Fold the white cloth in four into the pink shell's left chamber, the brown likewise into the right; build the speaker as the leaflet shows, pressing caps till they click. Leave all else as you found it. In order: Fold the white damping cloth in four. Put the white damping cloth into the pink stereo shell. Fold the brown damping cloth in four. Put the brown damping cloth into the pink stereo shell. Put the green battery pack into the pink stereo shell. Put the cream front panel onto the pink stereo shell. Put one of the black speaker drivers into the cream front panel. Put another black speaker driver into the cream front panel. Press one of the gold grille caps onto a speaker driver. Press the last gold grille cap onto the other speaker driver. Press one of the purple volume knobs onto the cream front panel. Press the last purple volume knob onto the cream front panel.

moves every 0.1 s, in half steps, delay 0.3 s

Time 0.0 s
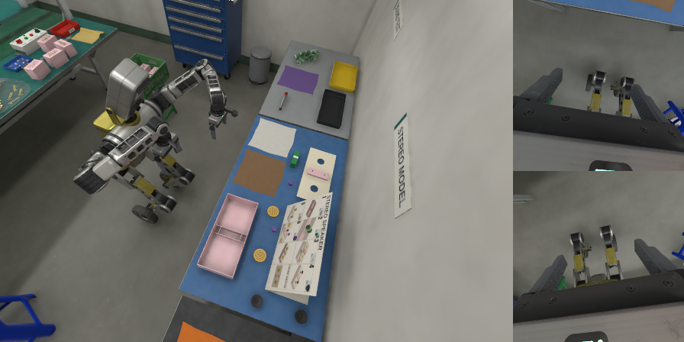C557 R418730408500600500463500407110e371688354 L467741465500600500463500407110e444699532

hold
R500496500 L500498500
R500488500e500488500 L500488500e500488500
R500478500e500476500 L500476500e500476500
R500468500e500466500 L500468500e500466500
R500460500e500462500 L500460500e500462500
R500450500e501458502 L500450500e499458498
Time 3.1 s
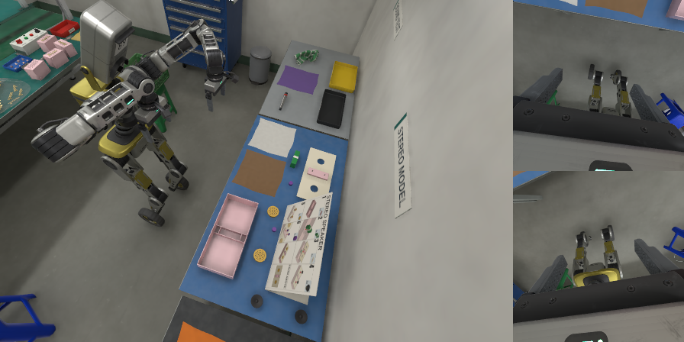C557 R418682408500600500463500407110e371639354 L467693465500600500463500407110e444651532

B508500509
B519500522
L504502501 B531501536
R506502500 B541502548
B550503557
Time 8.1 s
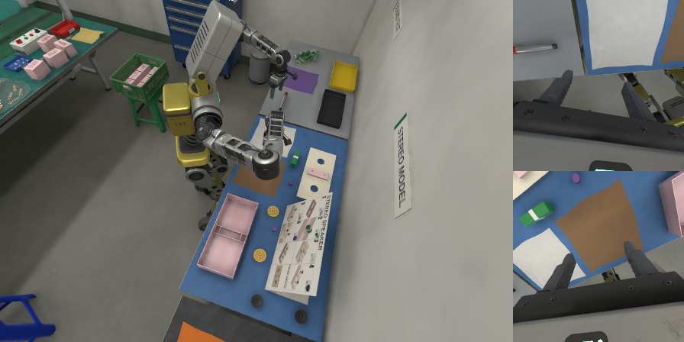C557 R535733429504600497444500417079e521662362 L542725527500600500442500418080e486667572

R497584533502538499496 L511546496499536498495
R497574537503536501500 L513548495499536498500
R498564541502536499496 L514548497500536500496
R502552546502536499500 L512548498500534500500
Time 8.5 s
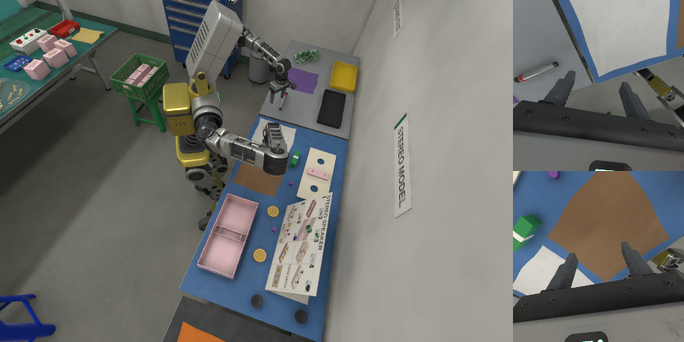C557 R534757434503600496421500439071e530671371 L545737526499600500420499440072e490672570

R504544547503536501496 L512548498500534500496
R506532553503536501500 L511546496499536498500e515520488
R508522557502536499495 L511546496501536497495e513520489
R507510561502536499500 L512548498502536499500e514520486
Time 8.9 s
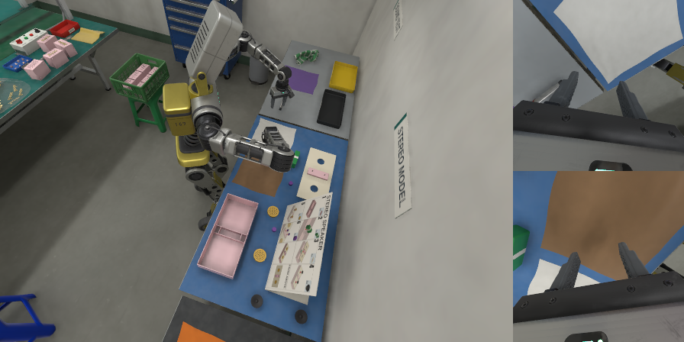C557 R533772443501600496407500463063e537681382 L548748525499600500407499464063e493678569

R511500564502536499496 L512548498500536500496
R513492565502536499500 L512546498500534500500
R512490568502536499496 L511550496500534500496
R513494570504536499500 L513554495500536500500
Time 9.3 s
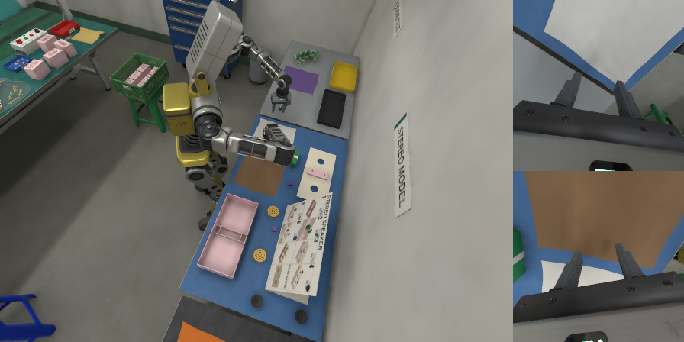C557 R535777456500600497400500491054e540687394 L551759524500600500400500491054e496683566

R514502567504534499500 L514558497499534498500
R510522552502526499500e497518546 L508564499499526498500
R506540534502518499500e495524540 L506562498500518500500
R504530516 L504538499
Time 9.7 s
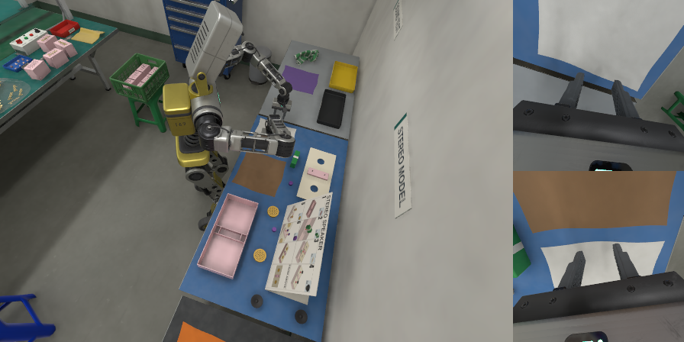C557 R537776469500600499401500515046e541690406 L553768524499600500401499515046e499689563

R501510504500502500497 L502512499500502500497
R499500498500500500497 L500500500499500498497
L500498500
R500500500
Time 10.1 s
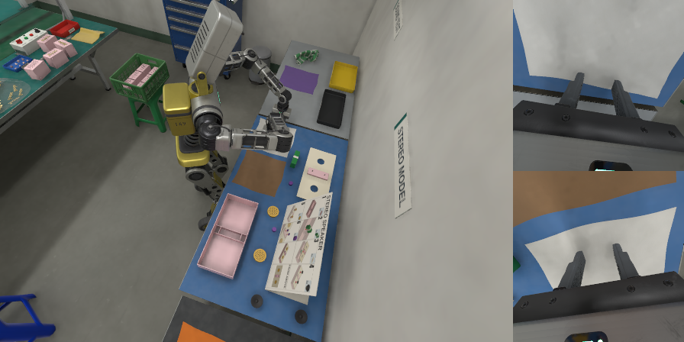C557 R539782479500600500406500533046e540694415 L555782523499600500406499533046e501696559

hold
hold
R501516496 L497514497
R500530494500498500500 L496528495500498500500
R500530494500496500500 L496530495
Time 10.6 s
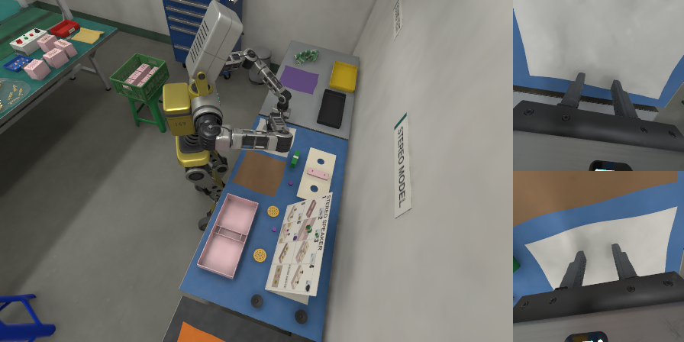C557 R539782479500600500406500533043e540694415 L555782523500600500406500533043e501696559

R501522496 L497524497500498500500
R499516498 L497518499
R500512500 L499512498
L499514498
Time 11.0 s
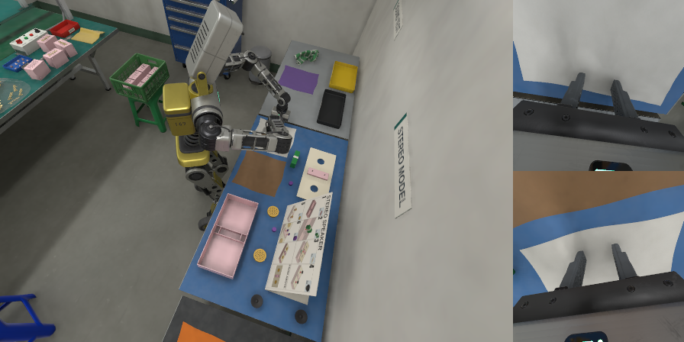C557 R539786478500600500405500532043e540697415 L554786523500600500405500532043e501699558

hold
hold
R499510498500500500490 L500510500500500500490
R499506498500500500490 L499506503500498500490
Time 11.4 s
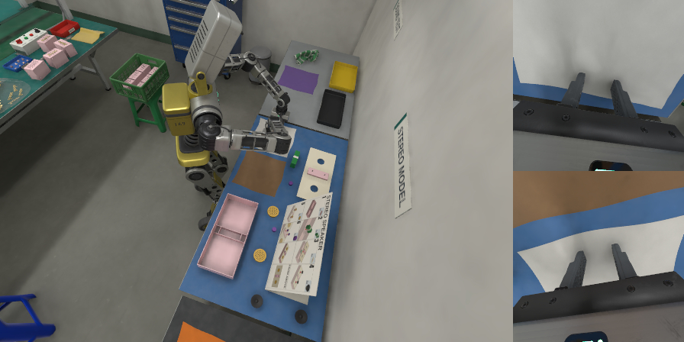C557 R539787478500600500405500531043e540698415 L554787523500600500405500532043e501700558

R501504496500500500490 L499506503500498500490
R501504496500500500490 L499506504500500500490
R500506494500500500490 L501506504500500500490
R500506494498500501490 L501506504500500500490
R500506494498500501490 L501506504500500500492
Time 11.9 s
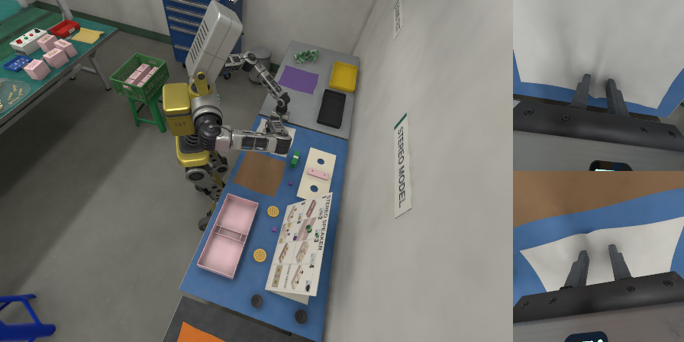C557 R539787478500600501405500531032e540698414 L554787523500600500405500531026e501699558

R500506494498500501493 L502506506500500500493
R500506494498502501494
L499506504500500500495
R501506496498500501495
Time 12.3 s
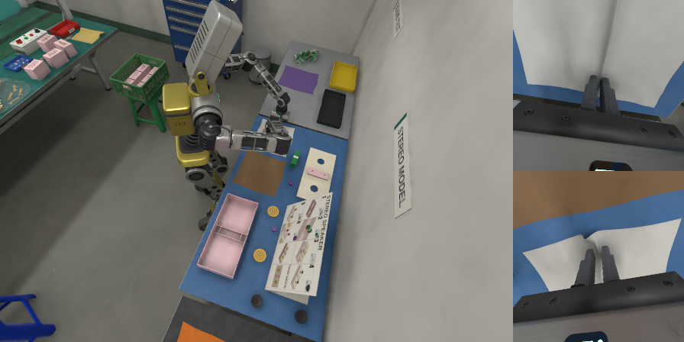C557 R539787477500600501405500531012e540698414 L554787523500600500405500531007e501700558

hold
hold
R509478495 L508478499e506482498
R519450493497500499500 L518450496501500497500e508468499
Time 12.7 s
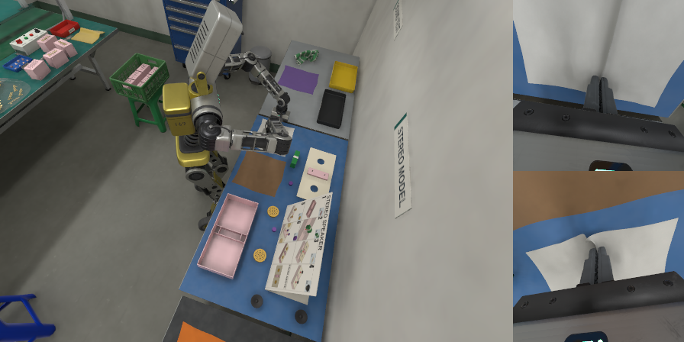C557 R539787477500600501405500531002e540698414 L555787523500600499405500531002e501700558

R525430493499500496500 L524430491501500496500e503462503
R529426492498500494500 L528426488499500496500e508466497
R539430490 L537428484499500496500e514470486
R548436487499500498500 L546434481e515476477
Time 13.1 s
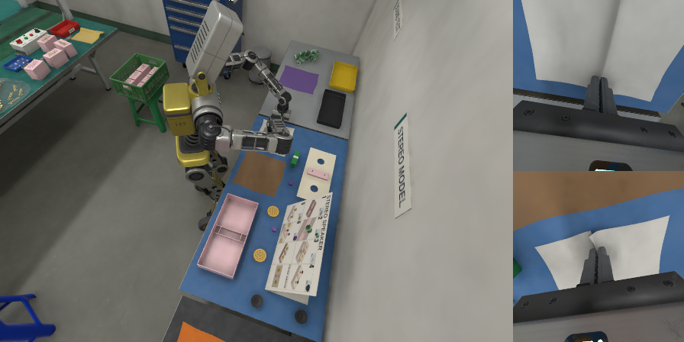C557 R541782477501600500405501531002e540694412 L556782522501600500405501531002e501696558

R552442485499500496500 L551444482499500498500e520476467
R546454485 L544456486499500496500e516480473
R511482496497500492500 L512482498497500491500e496488508
R474512510495500487500 L476510509495500487500e470502547
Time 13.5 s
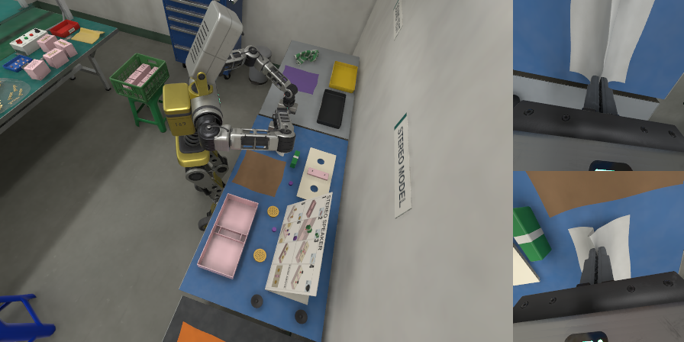C557 R548768475503600499405503531002e541685408 L563768520503600499405504531002e504690556

R454526519494500483500 L455524516494500483500e459506562
R447530517494500483500e501502521 L447532519495500485500e454504561
R447536517495500485500e497506546 L447536517495500485500
R449542517495500485500 L448542515495500485500
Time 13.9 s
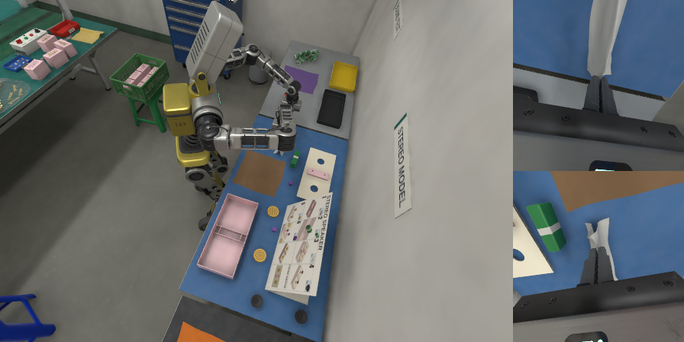C557 R552762473509600497406510531002e541682408 L567762518510599497406510531002e503687557

R451544518495500485500 L450544516495500485500
R454544515495500485500 L452546515495500487500
R454546515496500484500 L454546515495500487500
R454546515497500486500 L455546516495500485500
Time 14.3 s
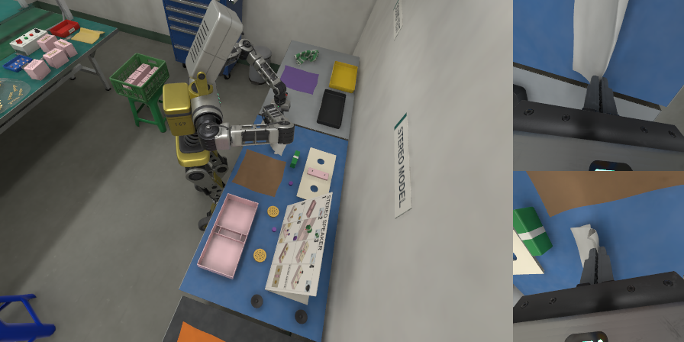C557 R542769477520598493407521531002e540684418 L557769522520598493407521531002e493689569

R452542515495498487500 L452540515495500485500
R450534516495500487500 L450534516495500487500
R449522517497500491500 L450524516497500491500
R453510517497500492500e481524535 L454512515498500494500
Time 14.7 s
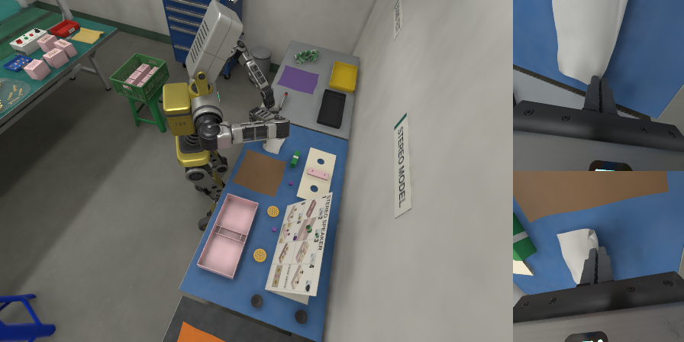C557 R531780481532594490411534530002e537691430 L545780526532594489411534530002e483694577

R471504508e489518517 L472504510499500496500
L491502503
hold
hold
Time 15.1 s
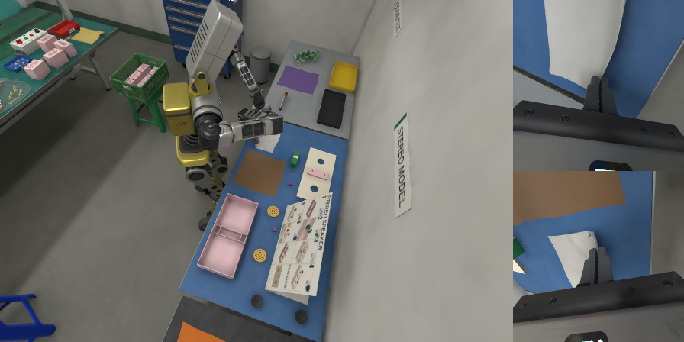C557 R520785484540591487414542528002e532697441 L534785529539591487414542528002e472698582

hold
R500500500500500500528 L500500500502500499528
hold
hold
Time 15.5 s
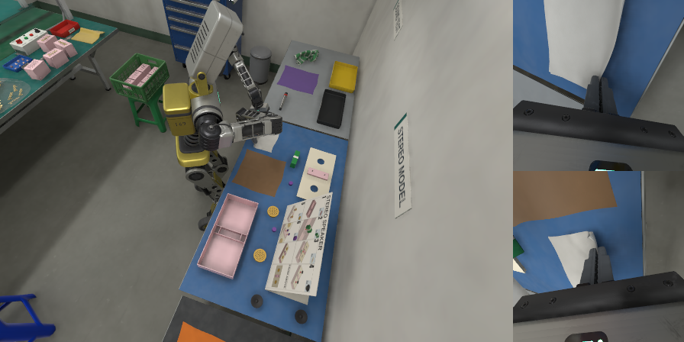C557 R518785484540591487414542528002e532698441 L533786529540591486414542528002e471698583

L496504501
R496502501501500502505 L496502501499500503504
R492492503502500506500 L492494503501500508500
R485480505505500513506 L487480505505500513507
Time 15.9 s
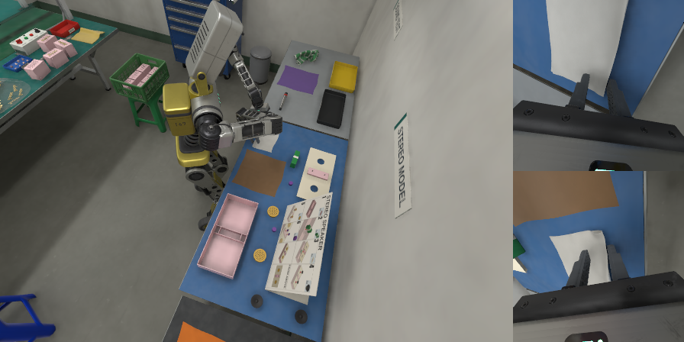C557 R519785484540591487414542529029e532698441 L534785529541590487414543529030e471698583

R487454505508500523500 L489452504508500521500
R489438504508500529500 L487440505510500528500e525450493
R492458503507500519500 L492458501508500521500
R496486501 L496486499
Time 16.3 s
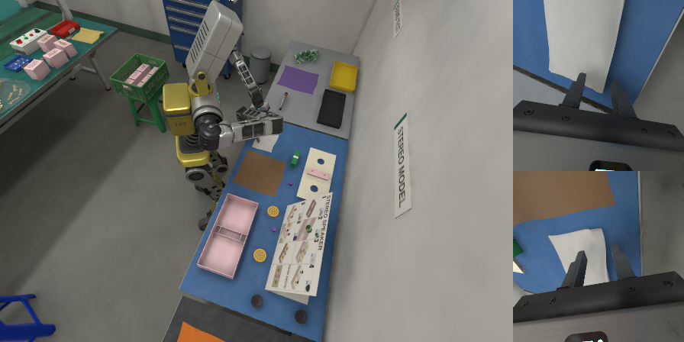C557 R517783485536592488412538529040e533697439 L532783530536593488412538529040e471696583

hold
hold
R502502499
hold
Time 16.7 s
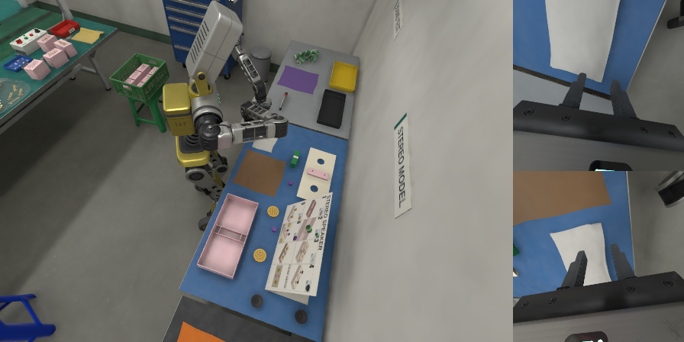C557 R516774486523597493408524531040e536692432 L530774530523597493408524530040e474689582

R500502500
R502504499
hold
hold
hold
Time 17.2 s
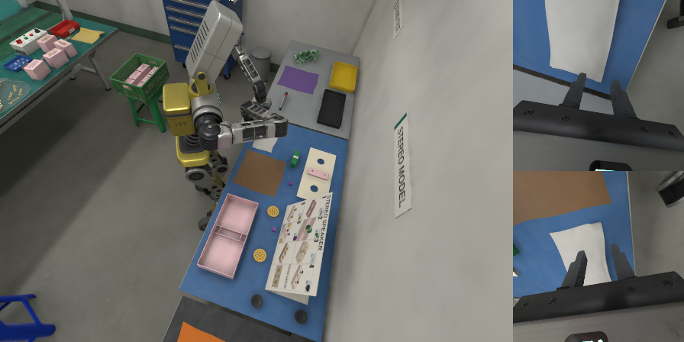C557 R516774486523597493408524531040e536692432 L530774530523597493408524530040e474689582

B496500504
B485500515
R497498499 B470499530
R494498500 L494496502 B456498544
R496498501500498500500 B448498553
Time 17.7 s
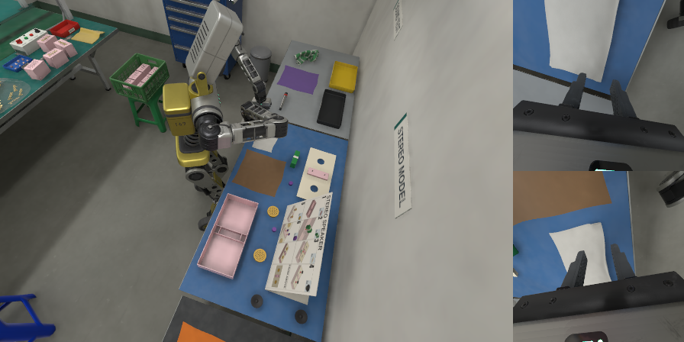C557 R516775486523597493408524530040e536692433 L530775531523597493408524530040e473689582

B445498556
R500500500 B448497553
B455498545
B468499533
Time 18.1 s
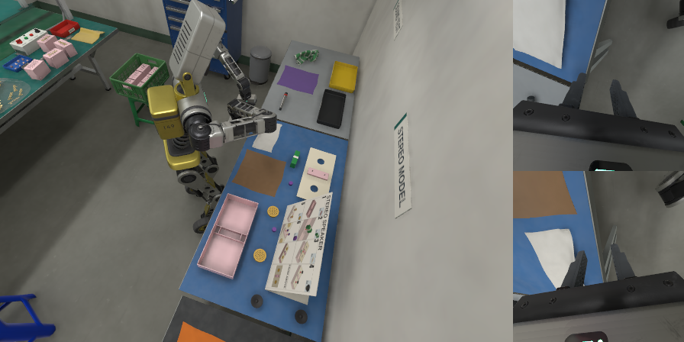C557 R494775490524597496405524518040e522692440 L503774536524597496405524518040e441689580

B483499518
R504502501 L504504501 B500499510
B518500518
B533501535
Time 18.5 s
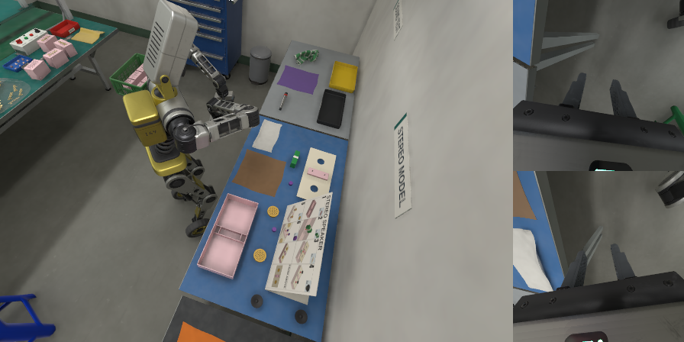C557 R470774491524597499403524504040e504692445 L472774538524597499403524505040e405689573

B544502550
B550503556
B548503555
R498500501 B539502546
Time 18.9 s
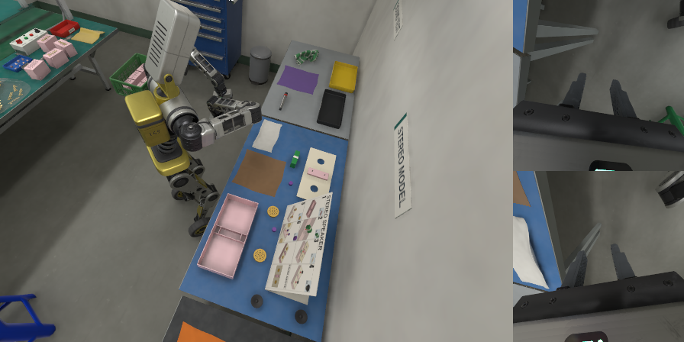C557 R471774495524597501403524500040e510692454 L471774542524597501403524500040e402689576

B525501530
B509500512
R501498497500502500500
hold
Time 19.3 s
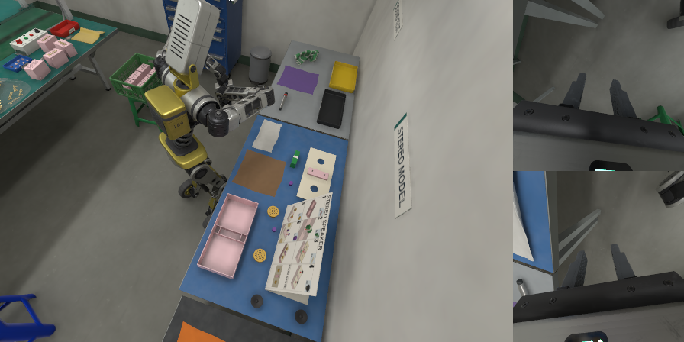C557 R480775518524597504404524484040e524692483 L472775564523597504404524484040e398689585

R500500500
hold
hold
R504498501500498500500 L500496500
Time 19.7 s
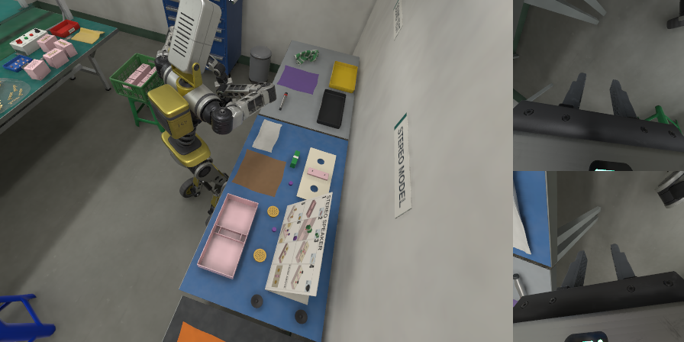C557 R481774522523597505405524481040e525692486 L471774568524597505405524481040e397689586

R522492503499490503500 L498474501
R543488506498480505503 L492450503
R558492507498474507500 L472438510499500504500
R567496508499470509500 L445438520497500510500
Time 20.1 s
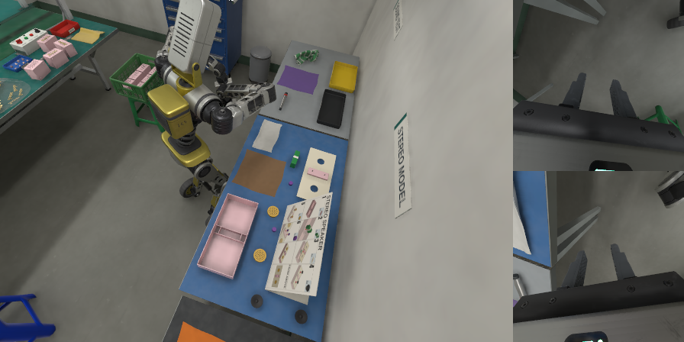C557 R481774522523597505405524481040e525692486 L471774568523597505405524481040e397689586

R569500509497466510500 L429450528496500512500
R569500509495466508500 L418464532497500514500
R571502508494468506500 L414470531497500516500
R570502506496468508503 L414470531497500516500
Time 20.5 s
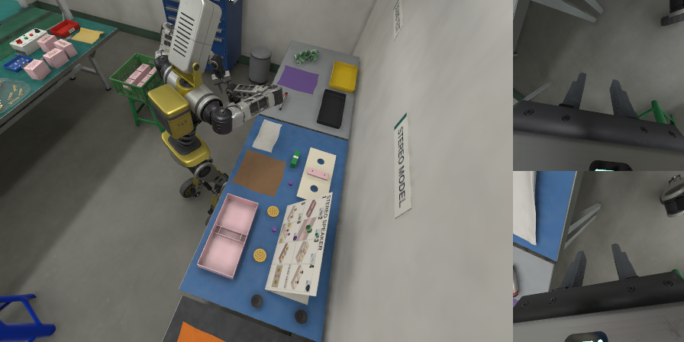C557 R491773523518598507408520466043e534689477 L467763570521598505404522481040e387684585

R570500506496466508500 L414470533497500514500
R570500506494466506500 L416470533497500514500
R570500506493468505500 L426474529498500513500
R570502506494468506500 L442480523498500511500
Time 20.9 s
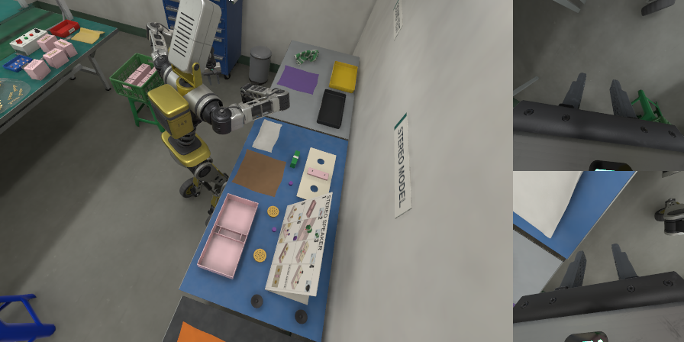C557 R509773525509599507420511441046e541687468 L446754578510599502403510480040e370683579

R570502506494466506500 L468488512
R570500506493466505500
R572500506492466503500
R570504506491468503503
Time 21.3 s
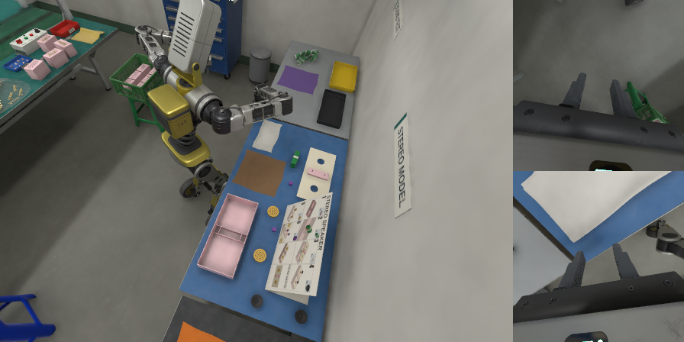C557 R524773527503600504437505422046e543688462 L430748584501600500402501480040e359685573

R560514506492472503500
R546520504494478502500
R524516502498486501500
hold
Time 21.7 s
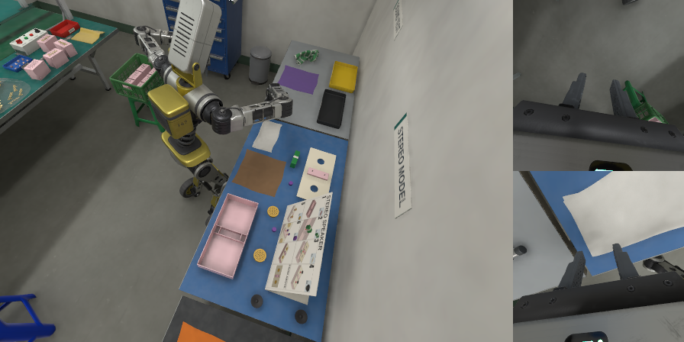C557 R540774528499600498459497409049e543691463 L429748584500600500402500480040e358685572

R500500500
hold
hold
hold
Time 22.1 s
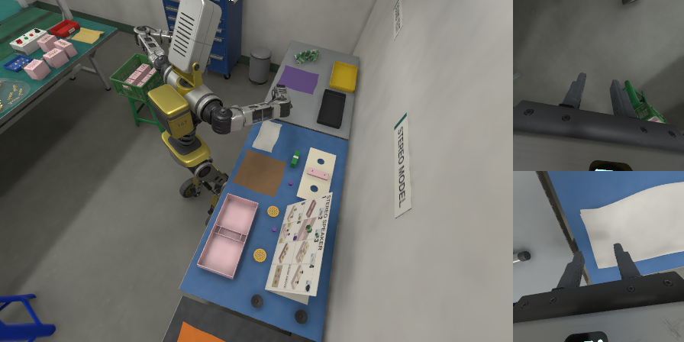C557 R546776529498600495469495405049e542694465 L429748584500600500402500480040e358685572

hold
hold
R500498500
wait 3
R492518495
R485538488
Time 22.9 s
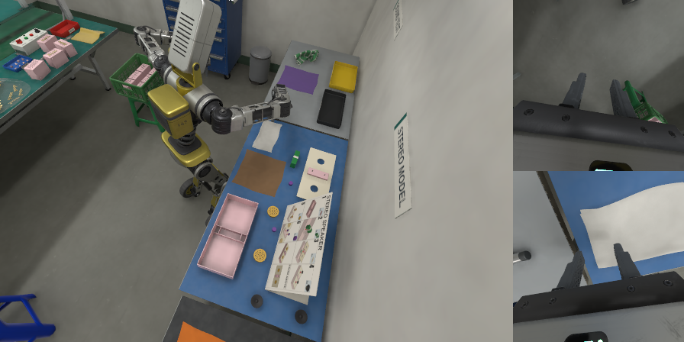C557 R547776529498600495469495405049e542694465 L429748584500600500402500480040e358685572

R488546491
R497542497
R500530500
R500516500500500500491
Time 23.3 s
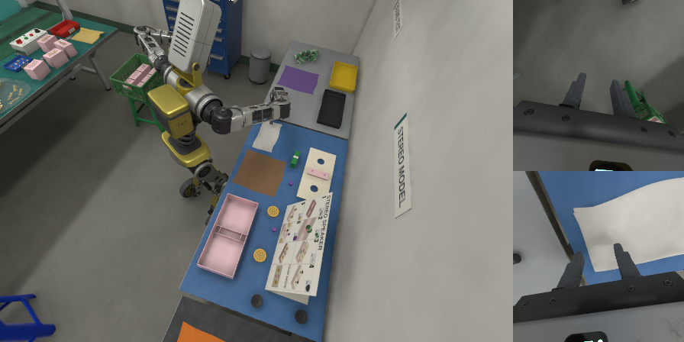C557 R545782527498600495469495405049e542696464 L429748584500600500402500480040e358685572

R499508496
R497502492500500500485
R497502491
R497502492500500500492
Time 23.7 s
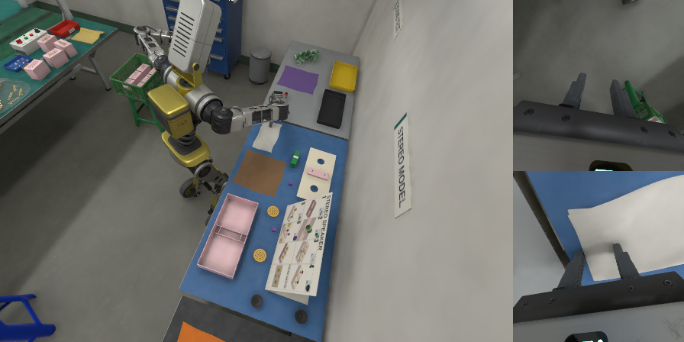C557 R544787527498600495469495405040e540700465 L429748584500600500402500480040e358685572

R497500491
R497500491500500500492
R498500490
R497500491498500501493
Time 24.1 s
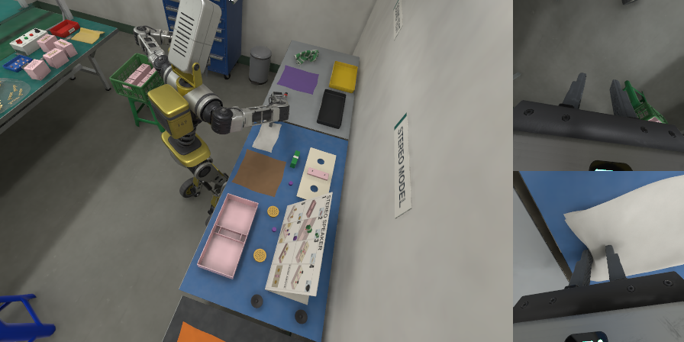C557 R544787525498600496469495405024e541699464 L429748584500600500402500480040e358685572

R497500491
R497502491500500500495
R497502492
R497502491
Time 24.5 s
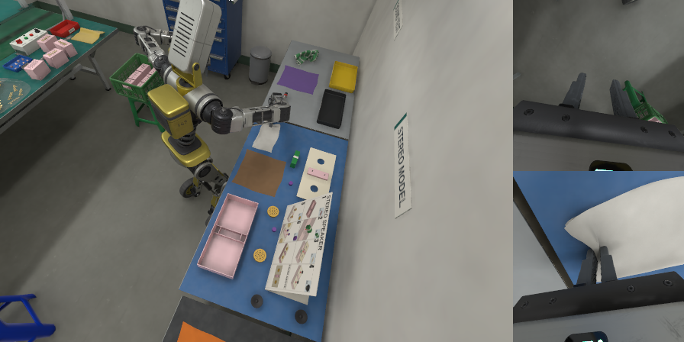C557 R543787523498600495469495405008e542699462 L429748584500600500402500480040e358685572

hold
hold
hold
hold
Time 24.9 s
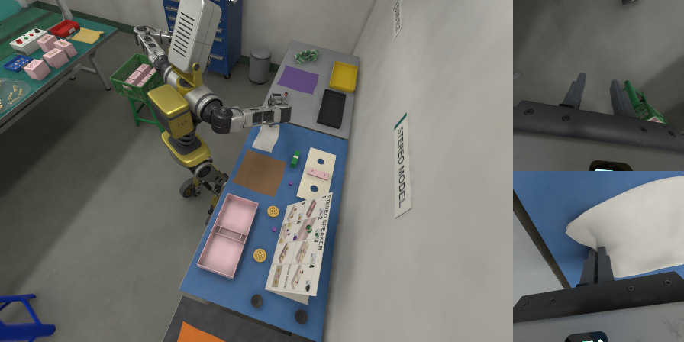C557 R542787522498600496469495405003e543698461 L429748584500600500402500480040e358685572

R498476488502500499500e511474483
R494450479504500499500
R492438473506500498500
R488440466506500498500
R484442455
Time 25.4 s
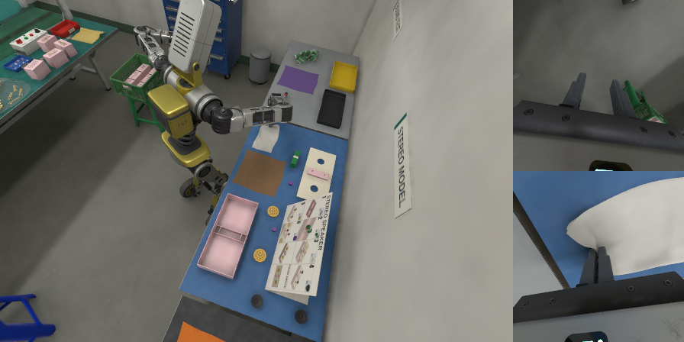C557 R542784520499600497469496405003e544696459 L429748584500600500402500480040e358685572

R482448445
R479460435
R477474432
R478500429
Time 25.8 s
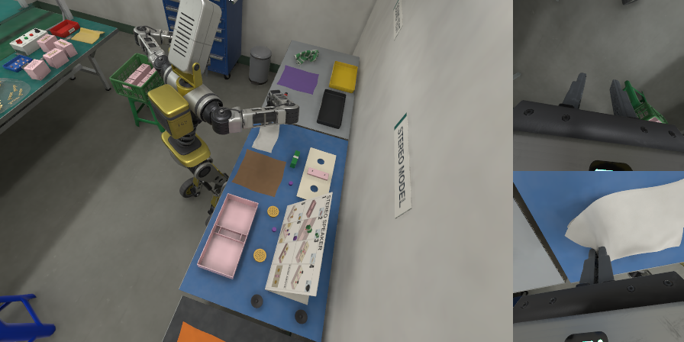C557 R539772513500600500469500405003e549686448 L429748584500600500402500480040e358685572

R477524432
R479540437e501510461
R483546449
R485546459
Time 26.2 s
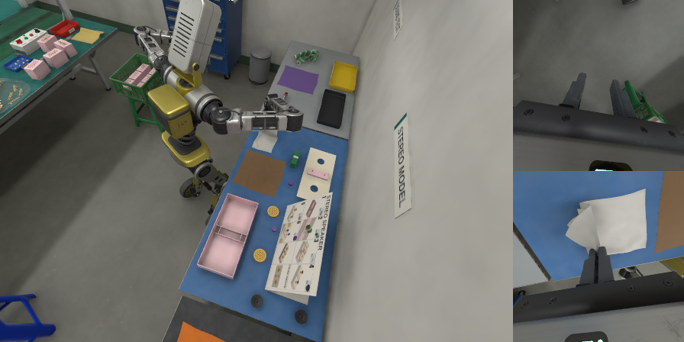C557 R534767496500600500469500405003e551682434 L429748584500600500402500480040e358685572

R487544464
R491544469
R492540473
R495524485
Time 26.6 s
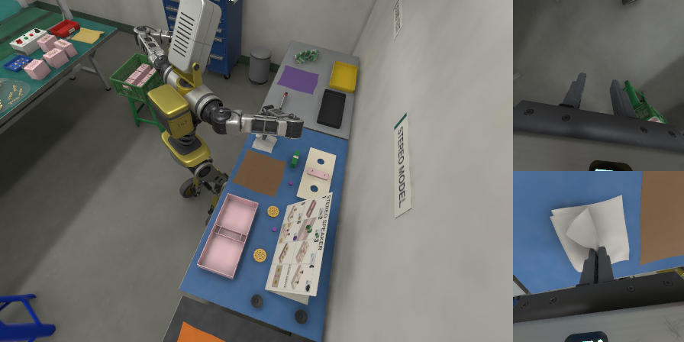C557 R530777485500600500469500405003e551686427 L429748584500600500402500480040e358685572

Re499510492
R500500500
hold
hold
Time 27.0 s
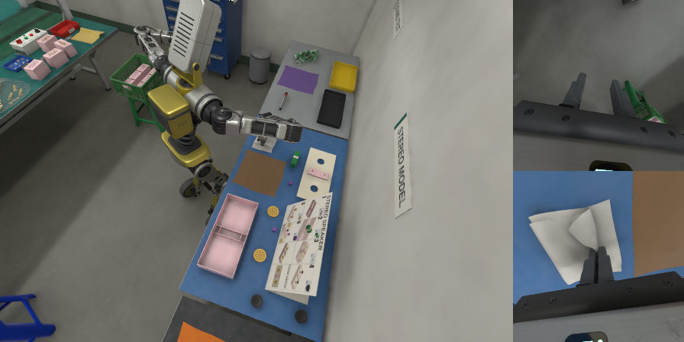C557 R529784480500600500469500405003e551690424 L429748584500600500402500480040e358685572

hold
R500500500500500500513
hold
hold
hold
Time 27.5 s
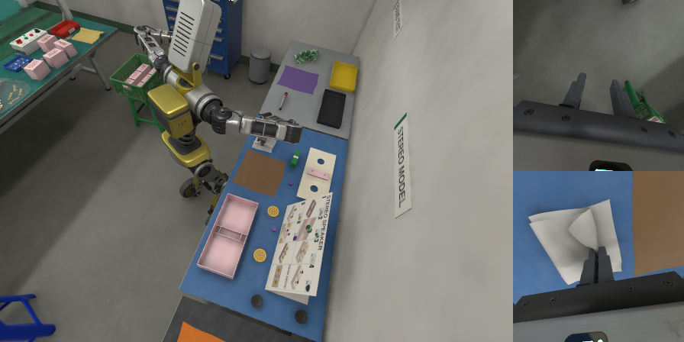C557 R529784480500600500469500405003e550691423 L429748584500600500402500480040e358685572

R495502487500500500514
R488502466
R484502450502500499507
R483500447e489508440
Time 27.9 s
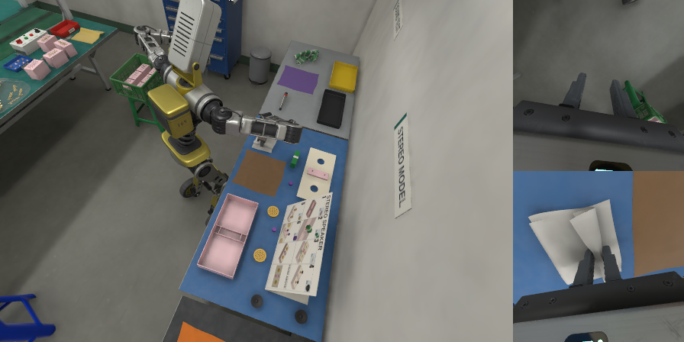C557 R529784480500600500469500405029e550691423 L429748584500600500402500480040e358685572

R485486454500500500503e486506445
R492462471e487494454
R503454508498500501504e499482492
R517466551496500501500
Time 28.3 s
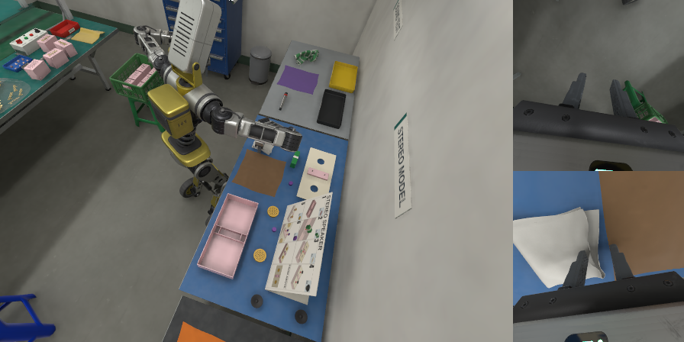C557 R525784469500600500469500405040e549692414 L429748584500600500402500480040e358685572

R529482585496500501505
R532490599496500501500
R530492595496500501503
R526494584496500501500
